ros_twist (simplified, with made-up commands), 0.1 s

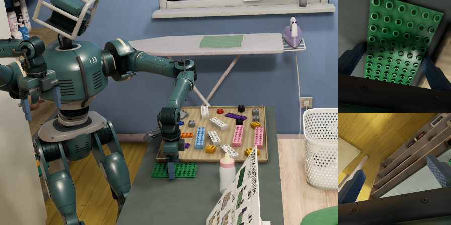R 433 -250 325, 1 0 -100, -35 94 -1, 110. L 544 153 15, 1 0 -100, -77 64 0, 102. Base. Camera 1961 -648 945, -80 45 -40, 52 85 -7

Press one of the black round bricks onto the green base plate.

right_twist: {linear: {x: 0.000, y: 0.000, z: 0.000}, angular: {x: 0.00, y: 0.00, z: 0.00}}
right_gripper: {position: 0.110}
left_twist: {linear: {x: -0.005, y: 0.030, z: 0.127}, angular: {x: 0.00, y: 0.00, z: 0.00}}
left_gripper: {position: 0.102}
cmd_vel: {linear: {x: 0.000, y: 0.000}, angular: {z: 0.00}}
